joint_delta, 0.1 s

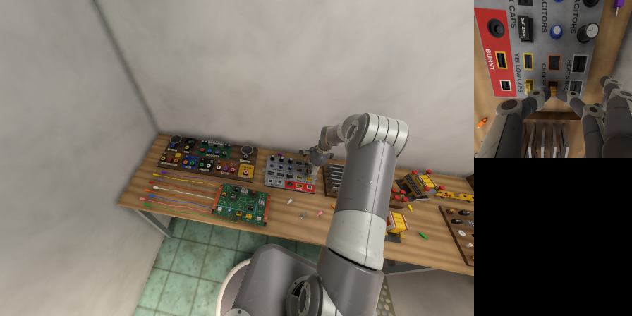R joints -4 61 2 79 -14 44 -20, 707 64 55, 3 1 -100, 96 27 3, 6, tips 0 -15 175, 30 95 176, 0 14 177, -30 94 176. Torso joints 869. Base. Head 26 53. Camera 7 189 930, 53 26 -80, 44 -90 0

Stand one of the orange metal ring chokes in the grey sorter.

R499501500501501495502494t500524487i500500500m500461477 B500500500 E499500
